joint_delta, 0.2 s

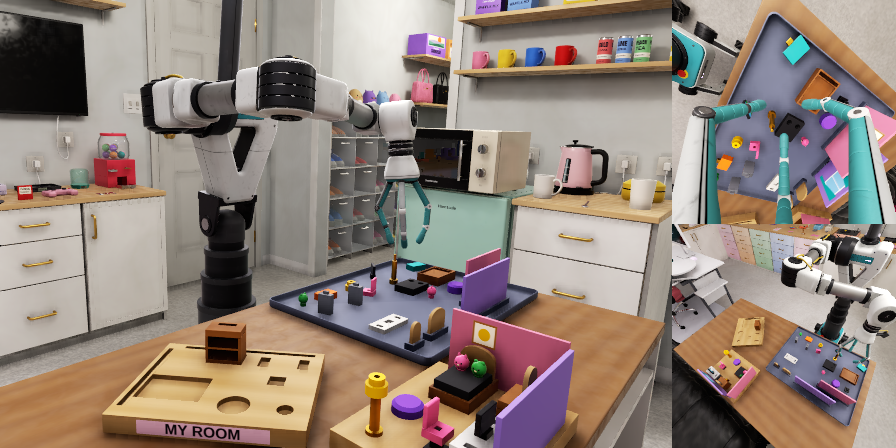R joints 102 3 -97 111 86 -84 105, 470 172 101, 12 0 -99, 99 4 12, 63, tips 0 -37 199, 33 19 199, -33 19 199. Torso joints 267. Base. Camera 1124 -841 374, -64 74 -20, 75 66 3

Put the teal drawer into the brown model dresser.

R494388507397504481624501t500500500i500500500m500500500 B500500500
